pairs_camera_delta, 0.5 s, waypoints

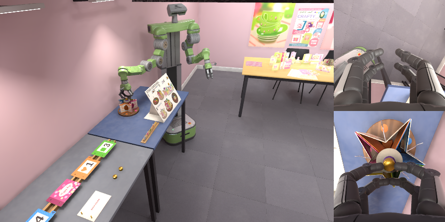R -354 -114 1786, 5 85 53, -97 -8 21, 18, tips 18 -17 130, 18 17 130, -18 6 129, -18 -6 129. L 448 -352 2075, 22 94 26, -1 27 -96, 24, tips 19 20 147, 18 -20 146, -18 -20 146, -18 20 146. Base. Camera 952, -4 -85 -53

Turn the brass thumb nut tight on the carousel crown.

R: position x=+4 y=+0 z=-2 rotation rx=+0.8 ry=+13.1 rz=+8.1 grip=-15 thumb thumb_x=+0 thumb_y=+12 thumb_z=-6 index index_x=+0 index_y=-18 index_z=-9 middle middle_x=+0 middle_y=-15 middle_z=-9 ring ring_x=+0 ring_y=+15 ring_z=-9 | L: position x=+0 y=+0 z=+0 grip=+1 thumb thumb_x=+0 thumb_y=+0 thumb_z=+0 index index_x=+0 index_y=+0 index_z=+0 middle middle_x=+0 middle_y=+0 middle_z=+0 ring ring_x=+0 ring_y=+0 ring_z=+0 | base forward=+0 left=+0 turn_left=+0.0
